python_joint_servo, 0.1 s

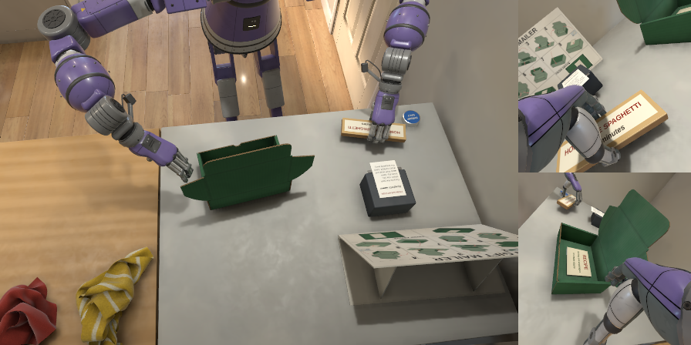R joints 49 82 -30 108 104 -58 -41, 430 -325 152, -1 -1 -100, 55 83 -1, 96, tips 15 -12 123, 21 106 124, 4 106 125, -12 107 121. L joints 11 76 -12 122 54 -40 18, 402 303 49, 0 -1 -100, -92 39 0, 55, tips 16 -11 124, 21 -80 125, 4 -81 125, -13 -81 121. Torso joints 445. Base. Camera 951 -199 1030, -44 11 -89, 24 97 -1
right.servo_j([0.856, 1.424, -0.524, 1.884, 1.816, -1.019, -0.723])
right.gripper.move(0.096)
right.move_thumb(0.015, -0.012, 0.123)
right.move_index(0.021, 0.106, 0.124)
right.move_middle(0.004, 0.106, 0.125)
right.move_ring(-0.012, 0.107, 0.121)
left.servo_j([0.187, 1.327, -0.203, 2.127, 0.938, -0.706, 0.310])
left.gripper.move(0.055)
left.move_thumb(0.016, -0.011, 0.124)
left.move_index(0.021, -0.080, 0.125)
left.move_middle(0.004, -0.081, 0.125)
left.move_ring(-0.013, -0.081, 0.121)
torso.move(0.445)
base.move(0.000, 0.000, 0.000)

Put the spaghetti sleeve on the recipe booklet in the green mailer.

right.move_index(0.021, 0.105, 0.124)
right.move_ring(-0.012, 0.106, 0.121)
left.servo_j([0.171, 1.454, -0.107, 2.224, 1.017, -0.746, 0.405])
left.gripper.move(0.040)
left.move_thumb(0.016, -0.034, 0.121)
left.move_index(0.021, -0.067, 0.123)
left.move_middle(0.004, -0.074, 0.124)
left.move_ring(-0.012, -0.079, 0.122)
